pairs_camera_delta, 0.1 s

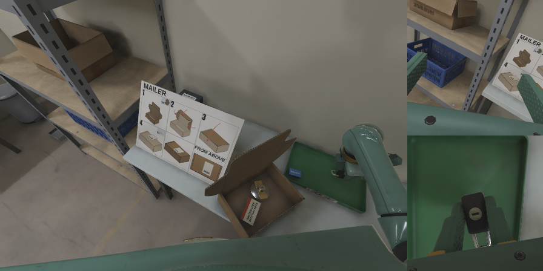R 511 139 635, 35 62 70, -24 78 -57, 25. L -506 179 323, 6 -75 66, 100 1 -8, 110. Base. Camera 693, 0 -59 -81

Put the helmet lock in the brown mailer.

R: position x=-54 y=+12 z=-13 rotation rx=-0.5 ry=-5.5 rz=-4.6 grip=-8 | base forward=+0 left=+0 turn_left=+0.0
